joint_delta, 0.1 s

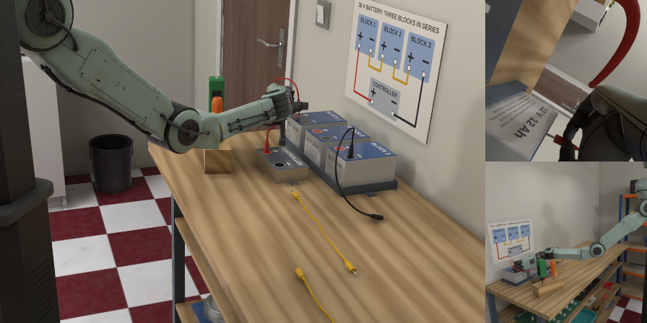R joints 25 43 49 68 -34 -157, 917 -277 979, 84 -50 -19, 50 86 -6, 0, tips 21 45 128, 24 67 132, 8 54 75, -14 52 67. Torso joints 636. Base. Camera -733 -627 1530, 87 27 -40, 32 -95 4

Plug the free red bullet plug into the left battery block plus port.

R500500498501500500501t505523487i505477484m500500499r500500500 B500500500
